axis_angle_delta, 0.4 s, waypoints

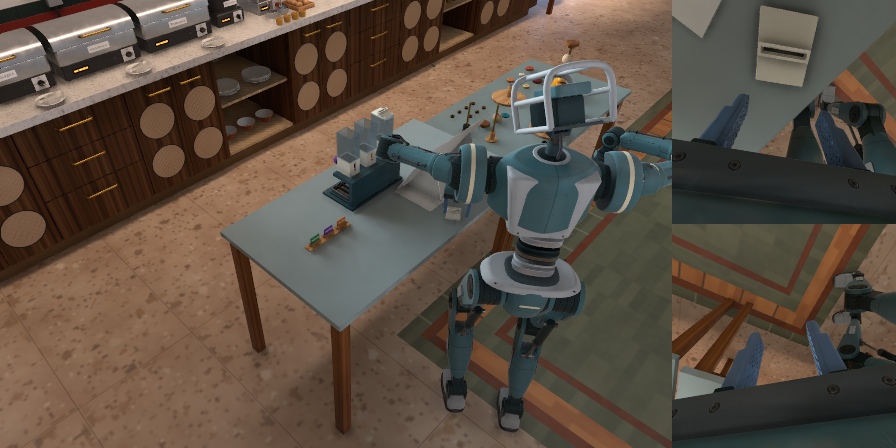R 390 -303 180, 1 0 -100, -100 1 -1, 48. L 325 195 61, -1 0 -100, -18 -98 0, 73. Base. Camera -1271 422 1362, 74 12 -66, 13 -99 -2

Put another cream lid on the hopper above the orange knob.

right position: -0.1 0.0 0.0; rotation: 0.16 -0.98 -0.06 0.1
left position: -0.1 0.0 0.1; rotation: 0.45 -0.89 -0.02 0.1
base: 6.3 -1.6 4.0
